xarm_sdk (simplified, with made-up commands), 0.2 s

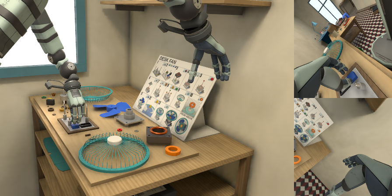R 621 -261 312, 0 0 -100, 100 0 0, 81, tips 13 -10 103, 18 89 104, 3 90 105, -11 90 102. L 417 225 56, 0 0 -100, -3 100 0, 20, tips 13 -23 104, 20 -56 106, 5 -56 105, -9 -34 55. Base. Camera 122 -782 469, 50 81 -30, 86 -52 4
right.set_servo_cartesian([620.7, -261.1, 312.0, -179.9, 0.0, 90.0])
right.set_gripper_position(850)
right.move_thumb(12.5, -10.4, 103.3)
right.move_index(17.8, 89.0, 104.3)
right.move_middle(3.3, 89.6, 105.3)
right.move_ring(-10.5, 89.9, 102.2)
left.set_servo_cartesian([416.9, 225.0, 55.9, -180.0, 0.2, -178.5])
left.set_gripper_position(210)
left.move_thumb(13.1, -23.3, 104.1)
left.move_index(20.1, -55.7, 105.8)
left.move_middle(5.3, -56.0, 105.0)
left.move_ring(-8.5, -34.1, 55.2)
base.move(0.0, 0.0, 0.0)

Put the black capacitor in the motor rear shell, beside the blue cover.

right.set_servo_cartesian([620.6, -261.2, 311.7, -179.9, -0.1, 90.0])
left.set_servo_cartesian([416.9, 225.2, 58.3, -179.9, 0.1, -178.0])
left.set_gripper_position(216)
left.move_thumb(13.0, -23.2, 104.1)
left.move_index(20.1, -55.3, 105.9)
left.move_middle(5.3, -55.7, 104.9)
left.move_ring(-8.5, -34.1, 55.0)
base.move(-0.1, 0.0, 0.0)
